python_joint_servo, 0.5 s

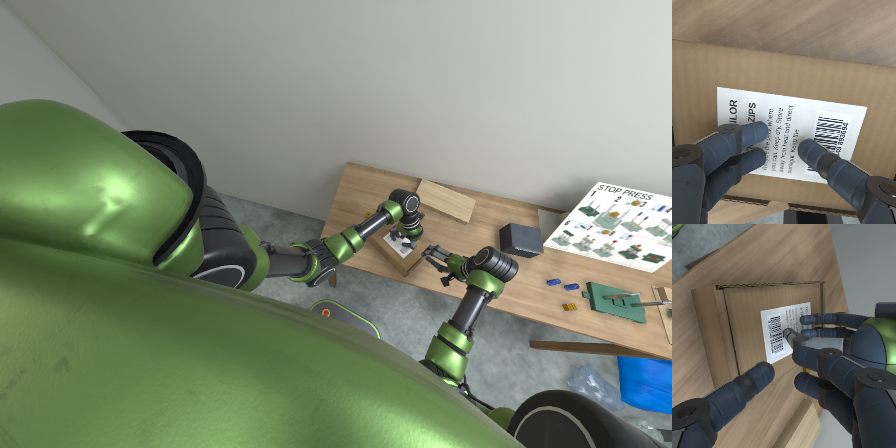R joints 6 -5 110 8 -103 -74, 461 -143 149, 24 70 -67, 22 63 74, 14, tips 0 -16 145, 12 15 147, -12 15 147. L joints -25 16 77 37 -89 96, 502 -39 81, 2 4 -100, -33 -94 -4, 23, tips 0 19 145, 12 -21 146, -12 -21 146. Torso joints 735. Base. Camera 87 29 919, 38 21 -90, 48 -88 0
right.servo_j([0.099, -0.094, 1.925, 0.139, -1.797, -1.300])
right.gripper.move(0.014)
right.move_thumb(0.000, -0.016, 0.145)
right.move_index(0.012, 0.015, 0.147)
right.move_middle(-0.012, 0.015, 0.147)
left.servo_j([-0.428, 0.279, 1.345, 0.653, -1.552, 1.673])
left.gripper.move(0.023)
left.move_thumb(0.000, 0.019, 0.145)
left.move_index(0.012, -0.021, 0.146)
left.move_middle(-0.012, -0.021, 0.146)
torso.move(0.735)
base.move(0.000, 0.000, 0.000)

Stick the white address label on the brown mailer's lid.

right.servo_j([0.100, -0.093, 1.924, 0.140, -1.798, -1.301])
right.gripper.move(0.015)
right.move_thumb(0.000, -0.018, 0.145)
right.move_index(0.012, 0.017, 0.147)
right.move_middle(-0.012, 0.017, 0.147)
left.servo_j([-0.442, 0.283, 1.332, 0.652, -1.540, 1.680])
left.gripper.move(0.032)
left.move_thumb(0.000, 0.028, 0.148)
left.move_middle(-0.012, -0.021, 0.147)
